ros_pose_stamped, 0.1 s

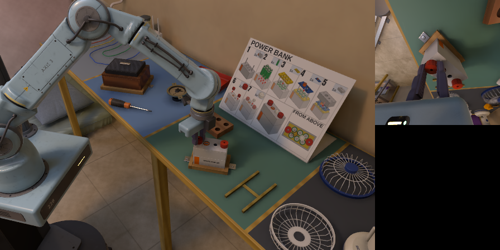R 585 212 101, 0 0 -100, 55 84 0, 21. Base. Camera 706 -486 725, -18 76 -63, 97 23 0
pose: {position: {x: 0.5853, y: 0.2120, z: 0.1014}, orientation: {x: -0.285, y: -0.958, z: -0.001, w: 0.001}}
gripper: {position: 0.0212}
base: {forward: 0.0000, left: 0.0000, turn_left: 0.000}

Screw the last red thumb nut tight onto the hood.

pose: {position: {x: 0.5887, y: 0.2081, z: 0.0994}, orientation: {x: -0.512, y: -0.859, z: -0.001, w: 0.001}}
gripper: {position: 0.0154}
